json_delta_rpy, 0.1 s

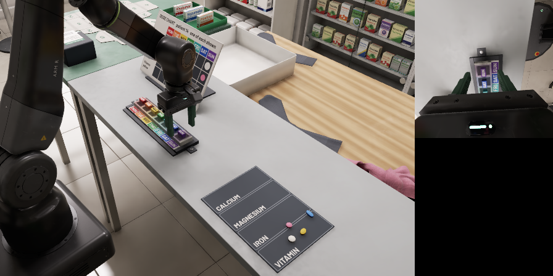R 496 3 61, 0 0 -100, -99 11 0, 62. Base. Camera -50 -661 729, 54 55 -64, 71 -70 -1

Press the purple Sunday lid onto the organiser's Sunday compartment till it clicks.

{"arm": {"position": {"x": -8.0, "y": 0.9, "z": 16.9}, "grip": 0.84}}
